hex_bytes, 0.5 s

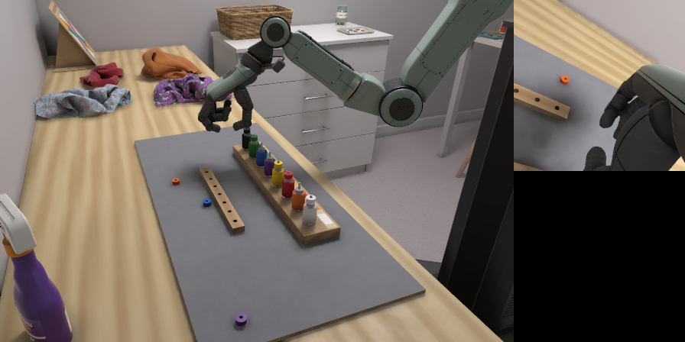R -74 416 956, 1 100 -5, -99 0 -17, 15, tips 22 32 128, 23 81 131, 8 52 89, -13 49 79. Camera 512, 0 48 88, 100 0 0

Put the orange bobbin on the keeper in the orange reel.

AB1C80A7C7EE806A38DDF800800800800800800800800800800800800
